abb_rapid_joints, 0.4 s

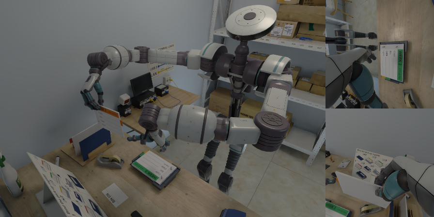R joints 93 70 -73 91 100 -59 23, 733 -412 376, -3 44 -90, 100 6 -1, 0, tips 21 48 153, 34 68 154, 8 68 155. L joints 95 18 -88 81 -68 86 11, 663 -141 232, 9 -68 -72, 71 -46 53, 119, tips 21 35 139, 30 -151 139, 6 -151 140. Torso joints 558. Base. Camera 1176 430 916, -63 -57 -52, -67 74 1
T_ROB_R: MoveAbsJ [92.9,70.3,-72.6,90.7,99.7,-58.9,23.1], vmax, fine, tool0;
T_ROB_R: g_MoveTo 0.0;
T_ROB_R: Set_thumb [21.1,47.5,153.1];
T_ROB_R: Set_index [34.4,67.6,154.4];
T_ROB_R: Set_middle [8.5,67.7,154.6];
T_ROB_L: MoveAbsJ [95.5,17.7,-87.7,81.0,-67.9,85.9,11.2], vmax, fine, tool0;
T_ROB_L: g_MoveTo 119.0;
T_ROB_L: Set_thumb [21.5,35.4,139.5];
T_ROB_L: Set_index [29.8,-150.5,139.0];
T_ROB_L: Set_middle [5.8,-151.0,140.4];
Set_torso [558.3];
Set_base [0.0,0.0,0.0];

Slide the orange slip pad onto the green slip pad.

T_ROB_R: MoveAbsJ [92.4,59.6,-69.4,78.9,117.3,-70.1,-5.8], vmax, fine, tool0;
T_ROB_R: Set_thumb [24.1,76.7,141.1];
T_ROB_R: Set_index [30.9,53.3,148.4];
T_ROB_R: Set_middle [7.1,53.3,147.2];
T_ROB_L: MoveAbsJ [92.4,21.9,-79.9,80.9,-67.2,82.8,-15.9], vmax, fine, tool0;
T_ROB_L: Set_thumb [21.4,35.2,139.5];
T_ROB_L: Set_index [30.2,-150.8,139.3];
T_ROB_L: Set_middle [5.7,-150.9,140.5];
Set_base [0.1,0.0,0.0];
